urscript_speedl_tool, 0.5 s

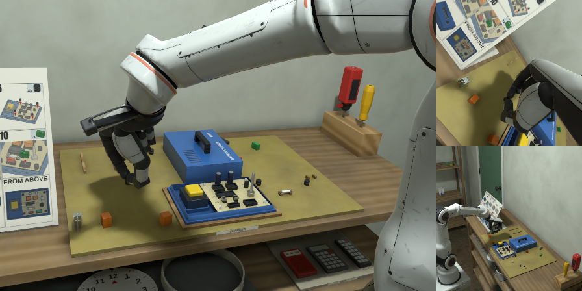R -133 417 732, 17 98 12, -62 1 78, 0, tips 25 52 154, 26 78 156, 9 64 90, -14 60 80, -31 60 72. Base. Camera 1310, 4 41 91, 100 -9 0

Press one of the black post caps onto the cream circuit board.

speedl(in_tool([-0.116, -0.012, 0.023, -0.11, -0.01, -0.52]), a=5)
rq_move(255)
set_thumb([0.000, 0.000, 0.000])
set_index([0.000, 0.000, 0.000])
set_middle([0.000, 0.000, 0.000])
set_ring([0.000, 0.000, 0.000])
set_little([0.000, 0.000, 0.000])
set_base([0.000, 0.000, 0.000])
